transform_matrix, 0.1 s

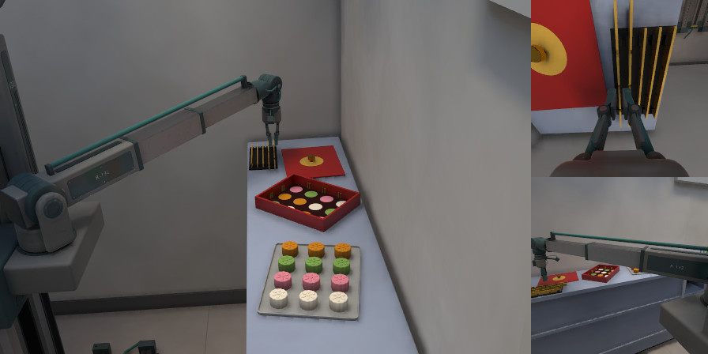R 709 690 76, 0 0 -100, -100 2 0, 10. Base. Camera 671 -1398 938, 0 90 -44, 100 -3 -6
matrix: -0.020 -1.000 0.000 0.709 -1.000 0.020 0.000 0.690 0.000 0.000 -1.000 0.076; gripper: 0.010
base: 0.000 0.000 0.000

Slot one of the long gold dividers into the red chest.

matrix: -0.020 -1.000 0.000 0.711 -1.000 0.020 0.000 0.693 0.000 0.000 -1.000 0.055
